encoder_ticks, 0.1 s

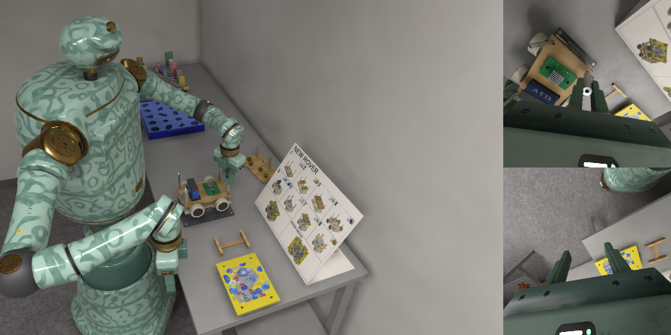R joints 45 73 -39 122 121 -121 68, 377 -366 223, 1 0 -100, -26 97 0, 62. L joints 58 27 -59 104 111 -136 -5, 439 120 161, -1 -1 -100, 87 -50 -1, 14. Torso joints 366. Base. Camera 605 -930 1008, -6 80 -59, 99 12 6
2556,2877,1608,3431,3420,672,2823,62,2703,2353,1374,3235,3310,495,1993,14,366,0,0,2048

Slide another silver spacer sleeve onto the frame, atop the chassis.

2554,2876,1608,3429,3418,673,2821,62,2664,2343,1388,3221,3256,511,1958,0,367,0,0,2048
